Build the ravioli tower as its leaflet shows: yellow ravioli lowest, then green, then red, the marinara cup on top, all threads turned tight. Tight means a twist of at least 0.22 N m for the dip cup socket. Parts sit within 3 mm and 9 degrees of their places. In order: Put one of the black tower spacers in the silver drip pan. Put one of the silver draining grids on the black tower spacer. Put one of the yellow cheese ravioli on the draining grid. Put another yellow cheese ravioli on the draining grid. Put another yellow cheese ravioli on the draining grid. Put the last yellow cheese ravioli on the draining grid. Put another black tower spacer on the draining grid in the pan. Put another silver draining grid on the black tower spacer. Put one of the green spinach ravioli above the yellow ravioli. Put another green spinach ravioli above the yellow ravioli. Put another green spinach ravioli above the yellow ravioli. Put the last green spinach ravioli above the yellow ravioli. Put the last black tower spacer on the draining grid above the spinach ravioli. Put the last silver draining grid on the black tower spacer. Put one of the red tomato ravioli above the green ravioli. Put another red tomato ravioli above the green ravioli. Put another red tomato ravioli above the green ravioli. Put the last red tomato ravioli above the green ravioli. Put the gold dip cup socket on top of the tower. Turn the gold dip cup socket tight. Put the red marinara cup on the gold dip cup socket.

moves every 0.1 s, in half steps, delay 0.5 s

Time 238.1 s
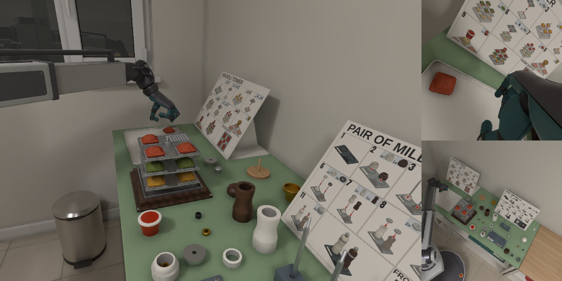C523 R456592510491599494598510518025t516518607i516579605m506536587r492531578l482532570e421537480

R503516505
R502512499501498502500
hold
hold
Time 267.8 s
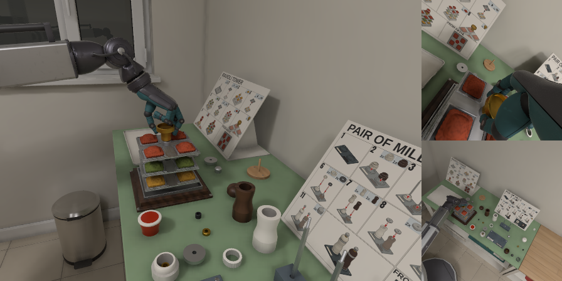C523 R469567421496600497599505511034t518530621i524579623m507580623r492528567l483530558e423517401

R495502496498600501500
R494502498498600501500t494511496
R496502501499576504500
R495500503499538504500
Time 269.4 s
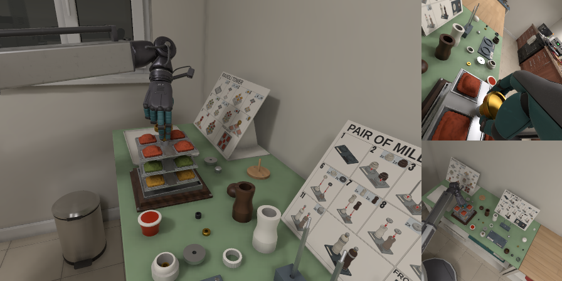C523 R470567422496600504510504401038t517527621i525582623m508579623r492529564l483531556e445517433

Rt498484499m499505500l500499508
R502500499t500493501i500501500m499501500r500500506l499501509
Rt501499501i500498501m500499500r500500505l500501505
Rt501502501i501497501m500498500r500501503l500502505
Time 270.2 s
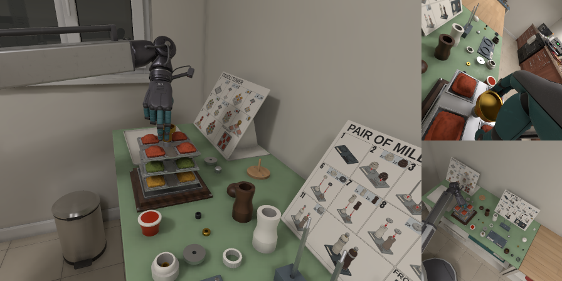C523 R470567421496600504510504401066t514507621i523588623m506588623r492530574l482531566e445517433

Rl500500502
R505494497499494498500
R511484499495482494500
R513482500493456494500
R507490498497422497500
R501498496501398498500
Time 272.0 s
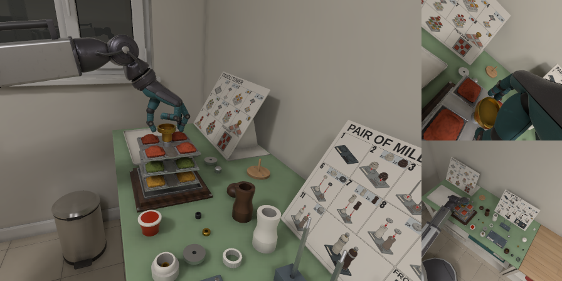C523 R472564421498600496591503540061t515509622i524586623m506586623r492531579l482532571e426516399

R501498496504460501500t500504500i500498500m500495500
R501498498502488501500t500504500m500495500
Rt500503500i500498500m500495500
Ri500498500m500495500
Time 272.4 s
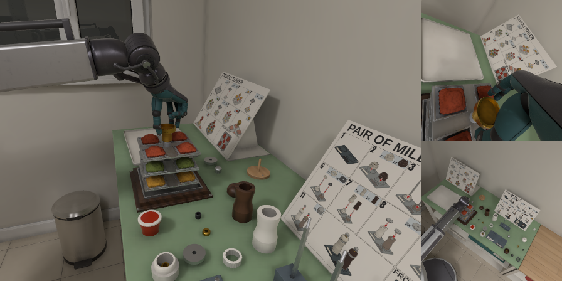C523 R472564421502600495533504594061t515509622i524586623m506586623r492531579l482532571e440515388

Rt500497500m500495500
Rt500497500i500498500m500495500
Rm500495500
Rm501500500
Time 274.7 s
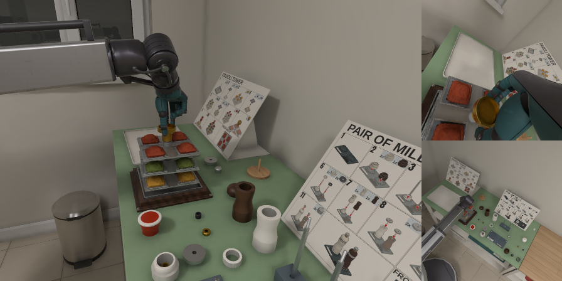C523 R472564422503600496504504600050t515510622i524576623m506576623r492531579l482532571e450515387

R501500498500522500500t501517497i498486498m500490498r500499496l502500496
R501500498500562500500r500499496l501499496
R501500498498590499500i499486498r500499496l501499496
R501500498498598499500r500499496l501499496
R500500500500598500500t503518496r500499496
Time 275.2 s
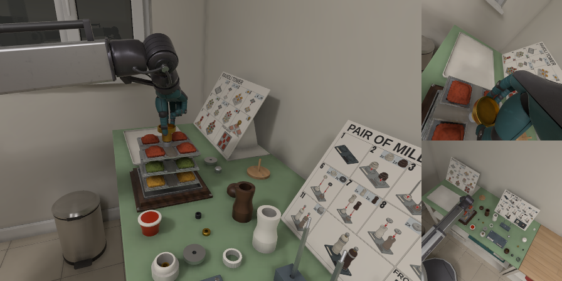C523 R472564421503600496504504600045t515514622i524575623m506574623r492531576l482531567e450515387

R500500500500598500500t504518496r500499496
R500500500498600499500t505518496r500499496l500501499
R500500500498600499500
R499500502498600499500
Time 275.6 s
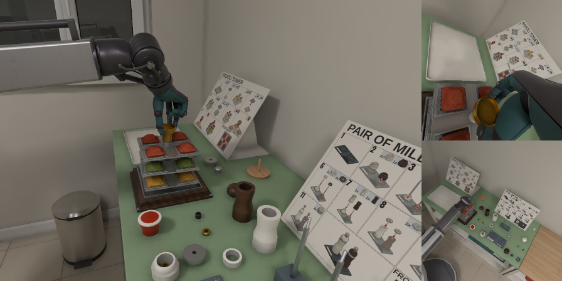C523 R472564421501600494543505590045t514514622i524575623m506574623r492529572l484530563e441515388

R501500502498600499500t506518496m499490497r500500497l500501499
R501500502500600500500
R502500501500600500500
R502500501498598501500t507518496r500501498
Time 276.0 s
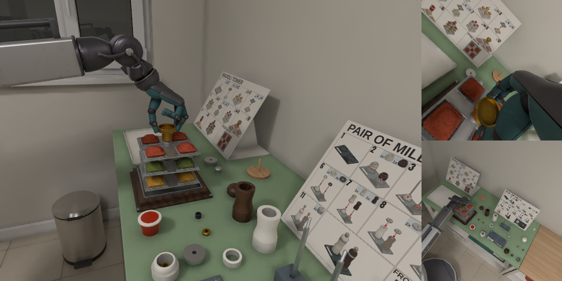C523 R473564421496600495593505537045t513514622i525574623m506574623r492528568l484530559e428515398

R503498503498600501500
R504498501499600502500
R504498501499600502500
R504498501498578501500
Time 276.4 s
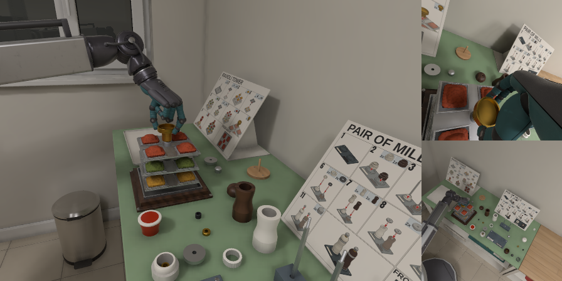C523 R472564421494600499593505464045t513514622i524574623m506574623r492528566l483531557e428515414

R504498501498536501500
hold
hold
R506498502502500501500
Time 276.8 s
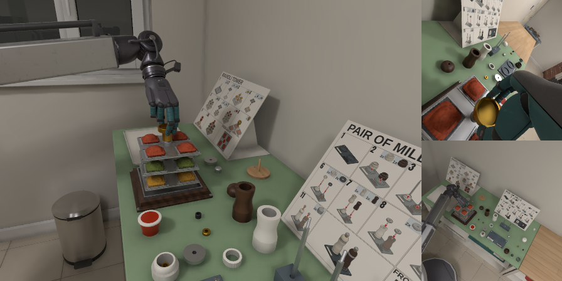C523 R472564420495600503544505410045t514514622i524575623m505574623r493529565l483531557e439514428

hold
hold
hold
hold
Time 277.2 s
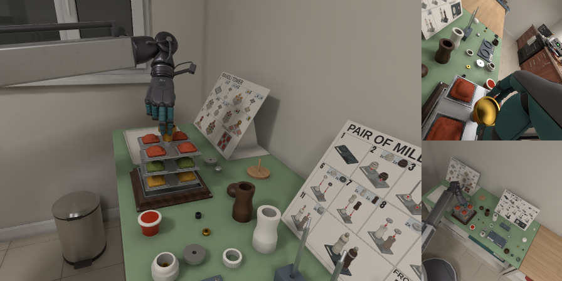C523 R472564421497600504510504401045t515515622i524575623m505574623r493529565l483531557e447515432

R504500499t503509499i499492499m500495499
Rt499500500i500501500m500501500r500500501
R502500499t500499500r500499500
Rr500500499
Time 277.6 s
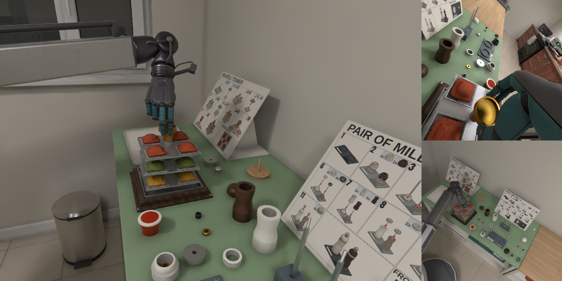C523 R472564421496600504510504401045t515515622i524575623m505574623r493529565l483531557e447514432

Rt501499500i500501500m500501500r500500499
Rt501499500
Rt501495500i500505500m500505500r500500501
Rt501492499i500509500m501509500r499501506l499501504
Rt500495500i500507500l499500508
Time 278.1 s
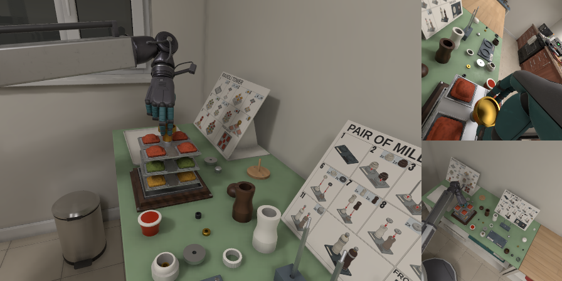C523 R472564421497600504510504401048t514514622i524577623m505576623r493529565l483531557e447514432

Rt500500499l500499508
R502500501497494497500t500503500r499502507l500500508
R501500502493482494500i499500500r499502506l500501504
R501500502493456494500r500501503l500502504
R502500501497422497500r500501502
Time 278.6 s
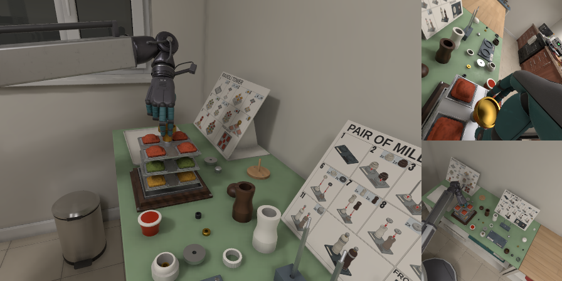C523 R472564421497600504510505401058t515509622i524582623m505581623r493529567l483531558e447514432

R501500498501398498500l500501502
R499500498502390499500r500500501
R499500498502390501500
R501498498500390500500l500500501
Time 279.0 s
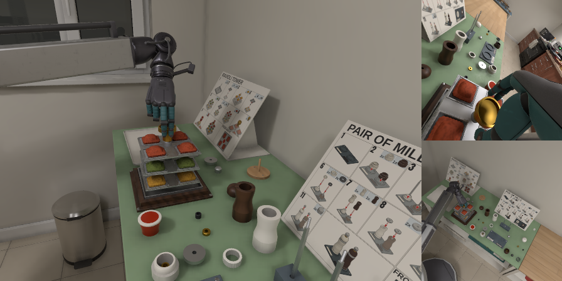C523 R472564421498600502517502401062t515509622i524586623m506586623r491531576l482531567e445515433

R501498496501390498500
R501498496502390499500
R501498496502392501500l500500501
R501498496502390501500
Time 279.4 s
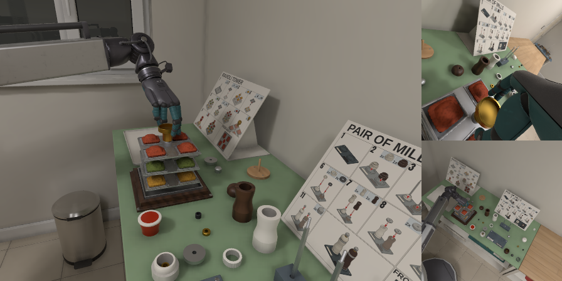C523 R473564421499600500575501434061t515509622i523586623m506586623r491532578l482533569e430516422

R502498499502390501500
R502496499502390499500
R503496497502390501500
R503498497502390501500
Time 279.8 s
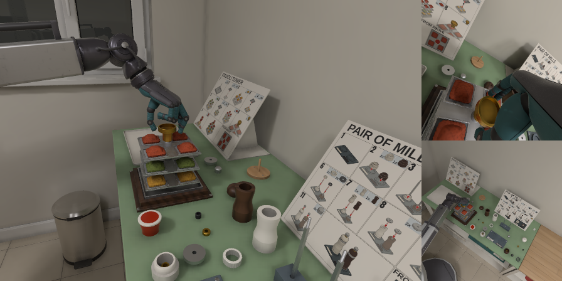C523 R472564421498600497599502511061t515509622i523586623m506586623r491531578l482532570e425516403

R502498499504414501500t500503500i500499500m500496500
R503498497503458503500t500504500i500497500m500495500
R501498496501488502500t500504500m500495500
R501498498500498500500t500503500i500497500m500495500
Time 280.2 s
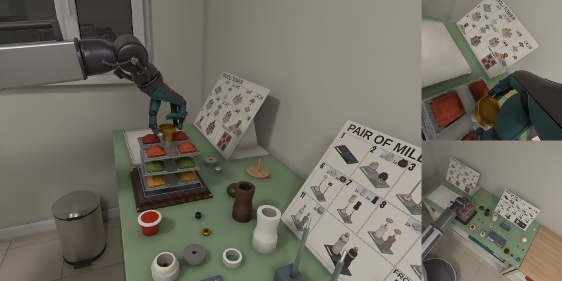C523 R472564421501600496560503580061t515509622i523586623m506586623r491531578l482532570e435516390

Rt500502500i500498500m500495500
Rt500502500i500498500m500495500
Rt500502500i500498500m500495500
Rt500503500i500498500m500500499
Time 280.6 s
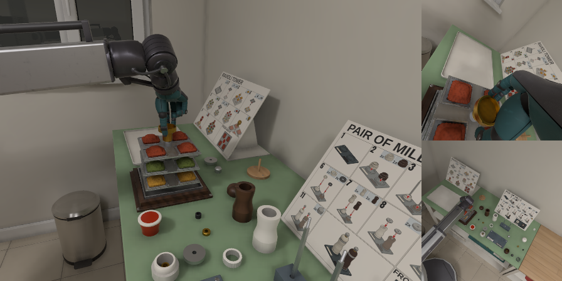C523 R473564421503600497505502600057t515511622i523584623m506583623r491531578l482532570e450515387

Rt500499500
Ri500498500
hold
Rm500501501
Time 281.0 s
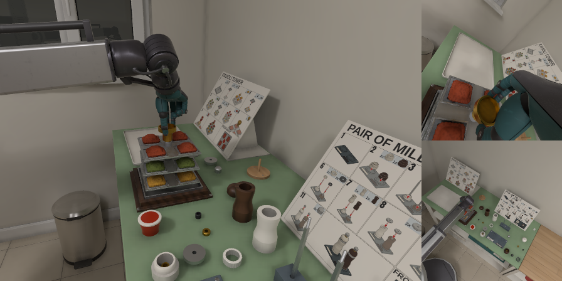C523 R473564421503600497504502600049t515515622i523581623m506577623r491531578l482532570e450515387

Rt500505500i500501500m500499500r500500499l501500500
Rt500512498i500497499m500495499r500499496l501499497
Rt501518496i500493499m500491498l502499496
R501500498t501517496m500491498r500499496
R501500498500522500500t501517496i499491500m500490498r500499496l502500496
R501500498500562500500r500499496l501499496
R500500500500590500500r500499496l501499496
R500500500500598500500t502518496r500499496l501499496
R501500498500600500500i499493499r500499496l501500496
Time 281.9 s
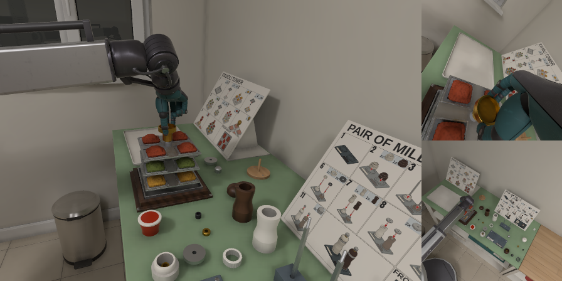C523 R473564421503600497504502600046t515517622i524579623m506578622r492531576l482531568e450515387

R501500498500600500500r500499496
R502500501498600499500r500499496
R502500501498598499500r500500496l500501498
R502500501500598500500
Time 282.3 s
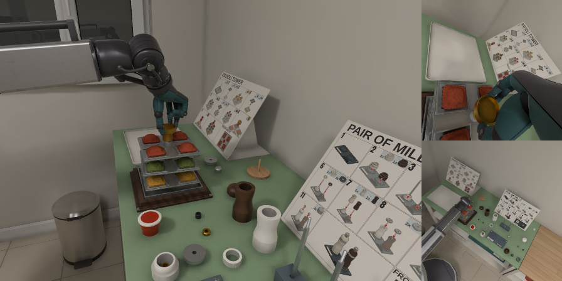C523 R472564421501600496542503591045t514517622i524578623m506577622r492530572l483530563e441515388

R502500499500600500500
R502500499500600500500t504519496r500500497
R504500499500598500500
R504500499500600500500
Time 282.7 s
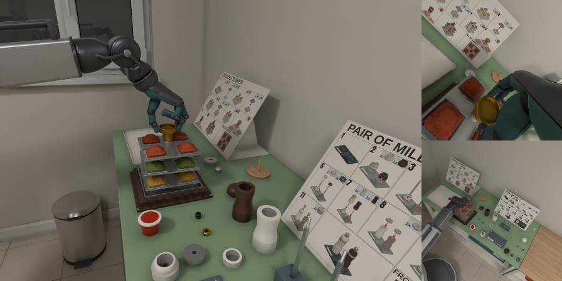C523 R472564421498600497593503537045t514517622i523578623m506577622r492528568l484530559e427515398

R502498499499600502500
R504500499499600502500
R504500499498600501500
R505498497498576501500
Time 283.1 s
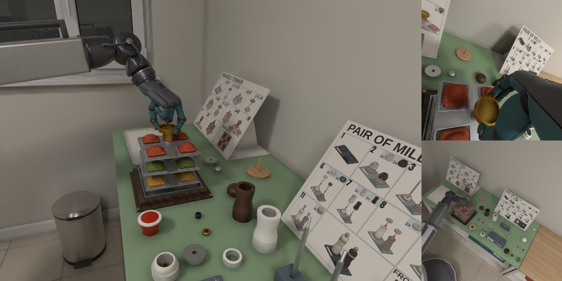C523 R472564421496600500593504464045t514517622i523578623m506577622r492529565l483531557e426515414

R505498497499538502500
Rt506519496
hold
hold
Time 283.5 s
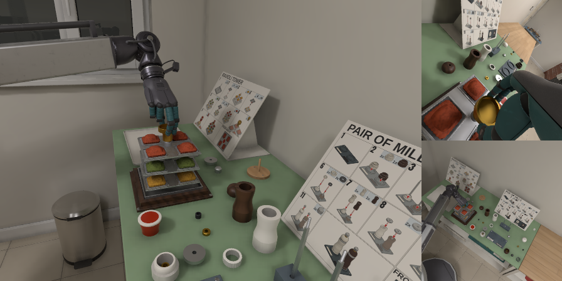C523 R472564421498600504544504410045t514517622i523578623m506577622r492528565l483531556e437515428

Rt502510498i500496500m500495499r500500499
Rt499500500i500499500m500501500r500501500
R503500497t499499500i500501500r499500500
Rm500501500r500500499
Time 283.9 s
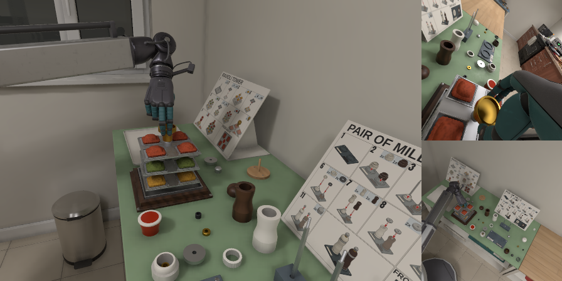C523 R472564421499600503511503401045t514517622i523578623m506577622r492528565l483531556e446515432

Rt501500500i500501500m500501500r500500499
Rt500499500i500502500m500501500
Rt501495500i500505500m500505500r500500501l500500501
Rt501493499i500506500m500506500r500500505l499500502
Rt501495500r500499506l499500507
Rt501499500r499502508l500500510
R501500498498494499500m501502500r499502508l500501509
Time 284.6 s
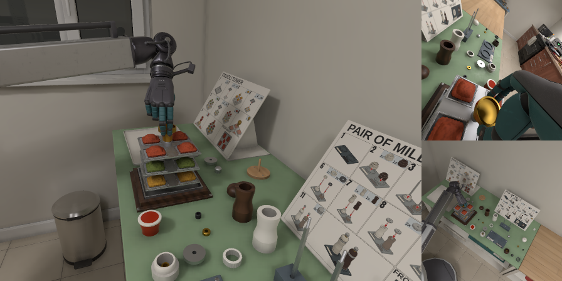C523 R472564421499600503511503401049t514515622i523579623m506579623r492529565l483531556e446515432

R502500501494482498500r499501504l500500506
R502500501494456498500r500501503l500500504
R502500499498422499500r500501502l500501502
R501500498500400500500l500501502
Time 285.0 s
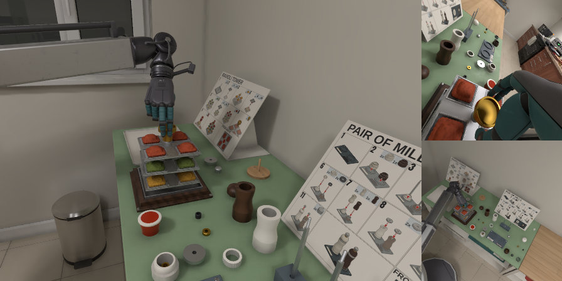C523 R472564421499600503511503401061t515508621i523585623m506584623r492528569l482531559e446515432

R501500498502392501500l500501502
R501498498502390499500
R501498498502390499500
R501498498502392501500
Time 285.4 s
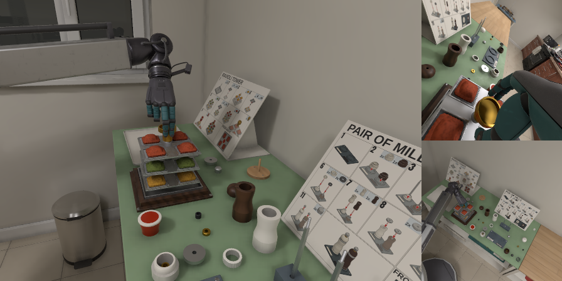C523 R472564421499600500527500404061t515509622i523585623m507586623r491530577l482531568e442516432

R501498498502392501500
R501498496504390499500
R501498496504392499500
R503498497502392501500
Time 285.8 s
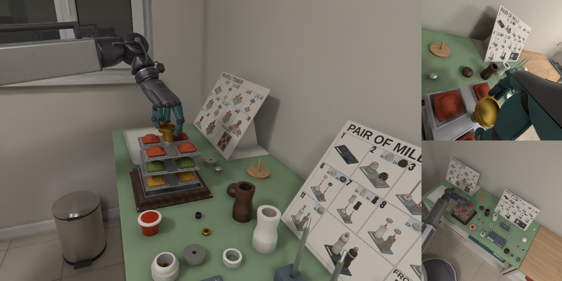C523 R472564421498600499588501452061t515509622i523585623m507586623r491531578l482532570e427516418

R502498499502390501500
R502496499504390501500
R503496497504390501500
R503498497502414501500t500503500i500495500m500497500
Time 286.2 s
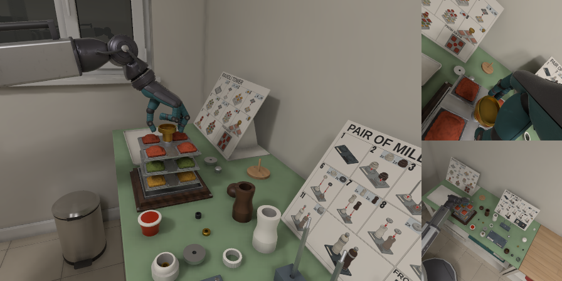C523 R472564421498600497595503532061t515509622i523585623m507586623r491531579l482532570e426516399

R502498499502458501500t500504500i500493500m500495500
R501498498t500504500
R499498498502500501500t500503500i500494500m500495500
Ri500499500m500495500
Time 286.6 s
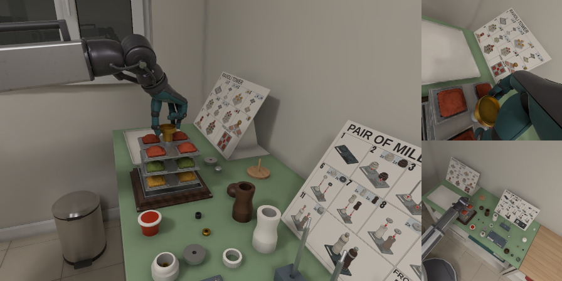C523 R472564421501600496542504591061t515509622i523585623m507586623r491531579l482532570e441516388

R501500496500500500500t500502500m500495500
R503500497t500503500m500499500
Rt500503500m500501500
Rt499499500
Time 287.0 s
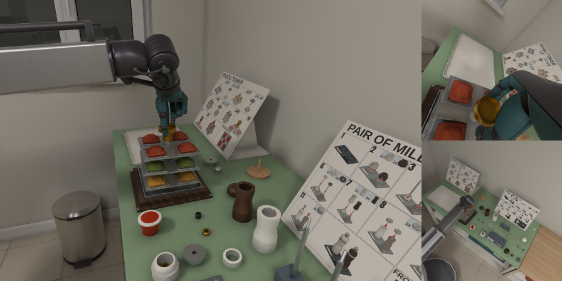C523 R472564421502600497504503600053t515513622i523580623m507582623r491531579l482532570e451515387

Rt500505499i500496500m499496499r500500498l501500500
Rt500512498i500492500m499492499r500499496l501499497
Rt501518496i499489499m499489498l501499496
R501500498500522500500m500491498r500499496l501499496
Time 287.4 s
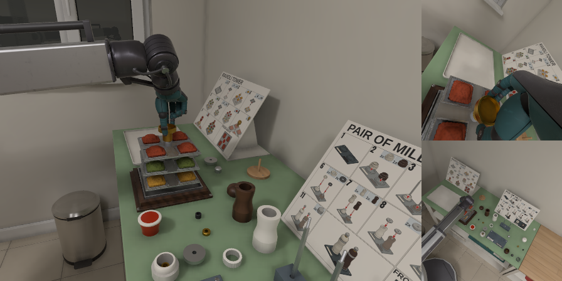C523 R472564421503600497504503600049t516515622i523580623m507579623r491531579l482532570e451515387

R501500498500562500500t501518496i499490499m500491498r500499496l502499496
R501500498498590499500r500499496l502500496
R501500498498598499500r500499496l501500496
R501500498498600499500r500499496l501499496
R502500499498600499500r500499496l500500497
R502500499498600499500i499490499m500491498r500499496l500500497
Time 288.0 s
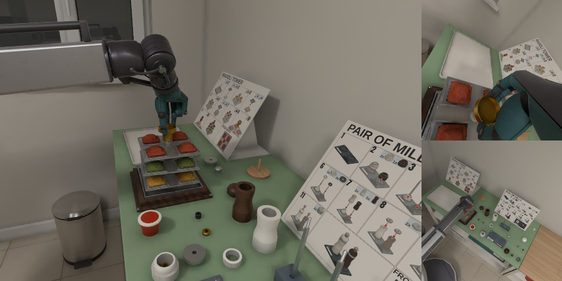C523 R472564421502600497517503599045t515517622i524578623m506577623r492530575l483531566e449515386

R502500499499600498500r500499496
R502500499498600499500r500500496l500501498
R502500499498598499500
R502500499498600499500
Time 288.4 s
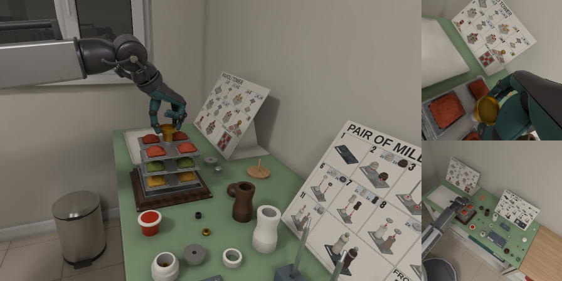C523 R472564421498600495578504562045t515517622i524578623m506577623r492529570l484530560e433515391

R502500499498600499500t503518496r500500497
R502500499500600500500
R502500499500598500500
R502500499498600501500
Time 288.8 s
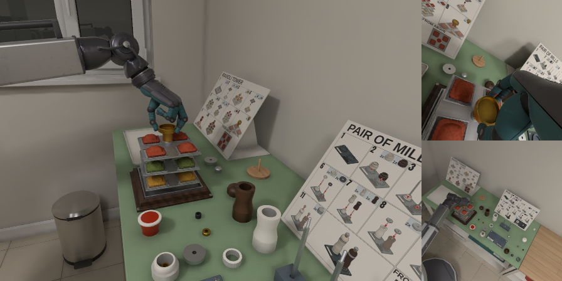C523 R472564421496600498600504492045t514517622i524577623m506577622r492528566l483531557e425515405

R502498499498600501500
R502498499498578501500
R502498499499538502500
hold
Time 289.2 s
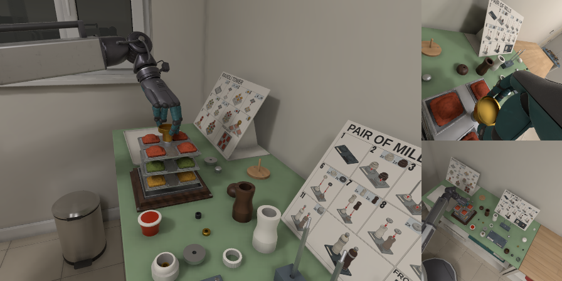C523 R472564421497600502567503426045t514517622i524577623m506577622r492528565l483531556e431515422

Rt505518496i498491499r500501498
hold
Rt502509499i499495500m500496500r500500499
Rt499500500i501500500m501500500r500499500
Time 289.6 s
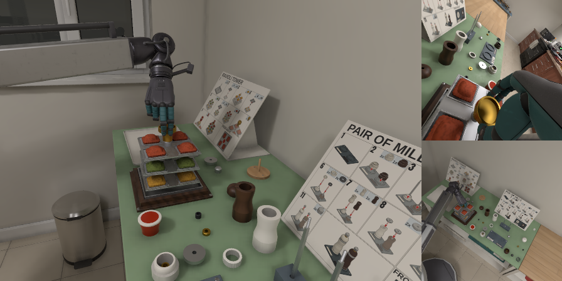C523 R472564421499600502512503401045t514517622i524577623m506577623r492528565l483531556e445515432

R503500497t499499500i501500500m500501500
Ri501501500
Rt500500499i500501500m500501500
Rt500499500i500502500m500501500
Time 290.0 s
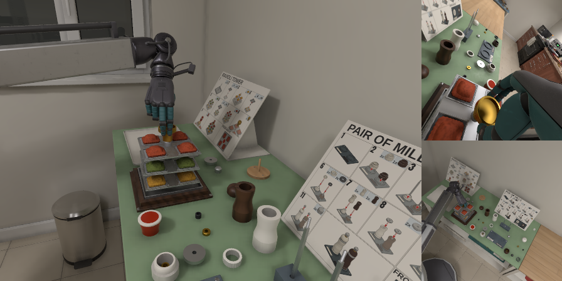C523 R472564421498600503511503401045t515517622i523577623m506577623r492529564l483531556e446515433

Rt500495500i500505500m500505500r500500501l500500501
Rt501493500i500506500m500506500r500500503l499500502
Rt501495500r499502507l499500508
Rt501499500m500503500r499502507l499501511
R500500500498494499500r499502508l500501508
R502500501494482498500r500501503l500501503
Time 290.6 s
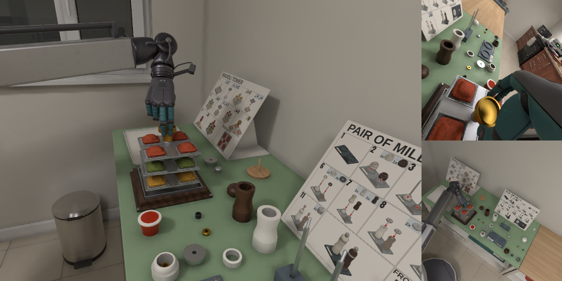C523 R472564421498600503511503401050t514514622i524579623m506579623r492528565l483531556e446515433

R502500501496456499500r500501503l500501502
R502500499501422498500r500501503l500501502
R499498498501400498500
R499498498500390500500l500500503
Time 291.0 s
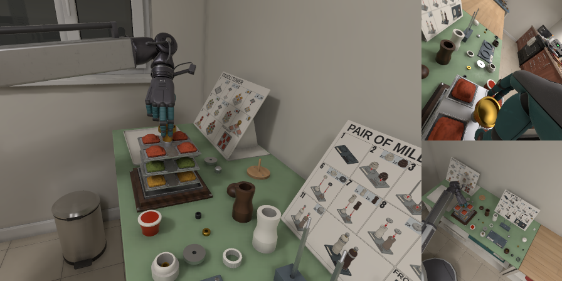C523 R472564421498600503511503401061t514508622i524585623m506585623r492529571l482531563e446515433

R501500498502390501500
R501500498504390501500
R501498496502390499500
R501498498502392499500
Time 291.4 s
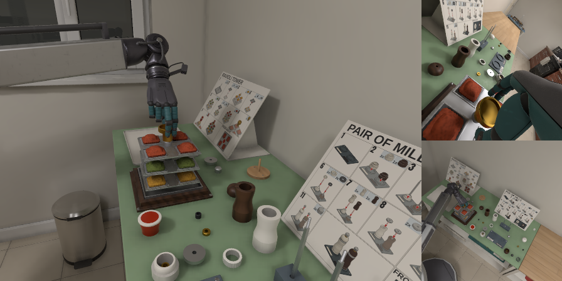C523 R473564421498600500543501410061t515509622i524585623m506585623r492531576l482532567e438516430

R501498498504390501500
R501498496504392501500
R503498497502392499500
R503496497502390499500
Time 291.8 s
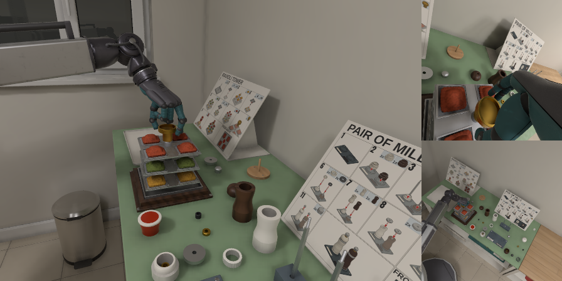C523 R472565421497600498596502471061t515509622i524585623m506585623r491531578l482532570e426516413

R503496497504390501500
R502498499504390501500
R502498499502414501500t500503500i500495500m500497500
R503498497502460501500t500504500i500494500m500495500
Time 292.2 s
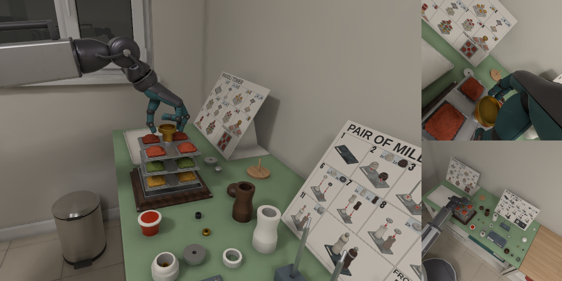C523 R472565421498600496587504550061t515509622i524585623m506585623r491531578l482532570e429516395

R501498498t500504500i500494500
R499498498500498500500t500503500i500494500m500495500
Rt500503500i500494500m500495500
Ri500499500m500495500
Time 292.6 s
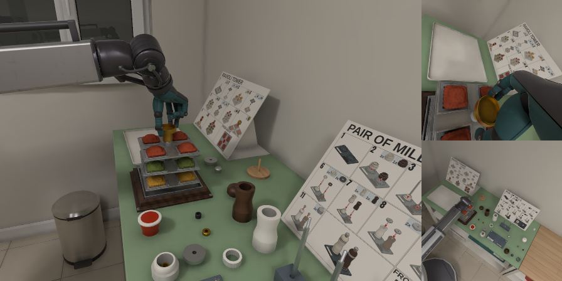C523 R472564421502600496522503597061t515509622i524585623m506585623r491531578l482532570e446516387

Rt500503500m500498500
Rt500501500i499498500
Rt501508499i499493500m500495499r500499497l501500499
Rt501514497i499490499m500491498r500499496l501499496
